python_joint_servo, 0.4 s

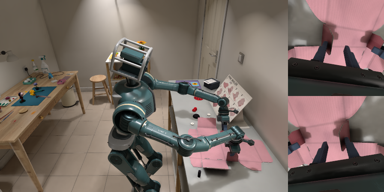R joints 75 18 -77 50 89 -72 26, 630 -101 69, 10 34 -94, 5 -94 -34, 45. L joints 76 15 -78 49 88 -72 30, 629 71 69, 10 -34 -93, -4 -94 34, 45. Torso joints 379. Base. Camera 277 -982 935, -16 86 -49, 99 15 -5
right.servo_j([1.316, 0.320, -1.344, 0.878, 1.547, -1.264, 0.458])
right.gripper.move(0.045)
left.servo_j([1.325, 0.259, -1.361, 0.855, 1.539, -1.248, 0.516])
left.gripper.move(0.045)
torso.move(0.379)
base.move(0.000, 0.000, 0.000)

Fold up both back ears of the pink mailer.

right.servo_j([1.272, 0.213, -1.348, 0.768, 1.516, -1.207, 0.445])
left.servo_j([1.282, 0.143, -1.370, 0.727, 1.516, -1.189, 0.493])
torso.move(0.378)
